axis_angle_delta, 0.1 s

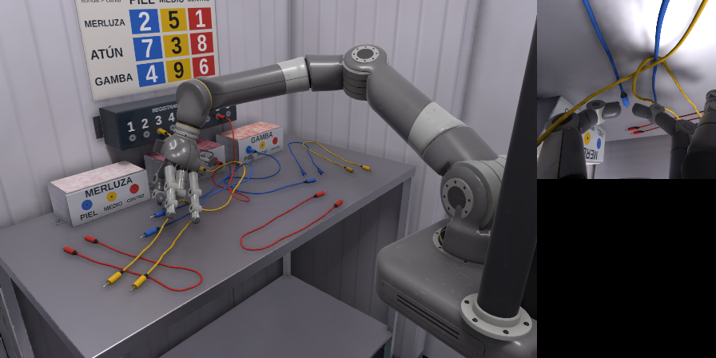R 638 372 26, -6 46 -89, -100 4 9, 16, tips 0 -20 158, 30 125 157, 0 19 160, -30 124 157. Base. Camera -266 682 475, 76 -52 -39, -58 -82 -2

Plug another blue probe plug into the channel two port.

position: 0.0 0.0 -1.5; rotation: -0.02 -0.14 0.99 0.2; gripper: 1.6; thumb: 0.0 -0.1 0.0; middle: 0.0 0.1 0.0; ring: 0.0 0.0 0.0
base: 0.0 0.0 0.0
